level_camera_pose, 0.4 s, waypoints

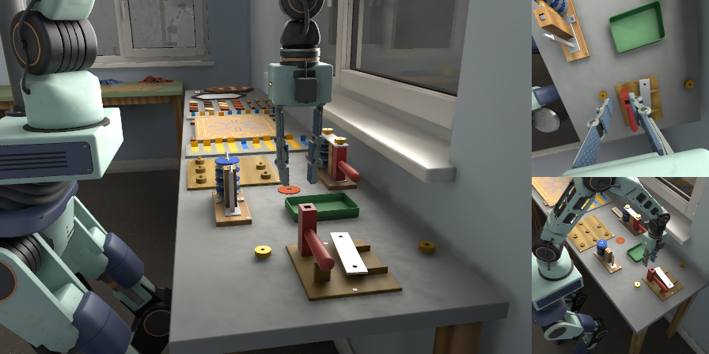R 54 239 723, 0 100 0, 98 0 17, 37. Base. Camera 384, 0 33 95, 100 1 0
R513560431500600500598500517037 B500500500

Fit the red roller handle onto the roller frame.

R517564426501600500599499516037
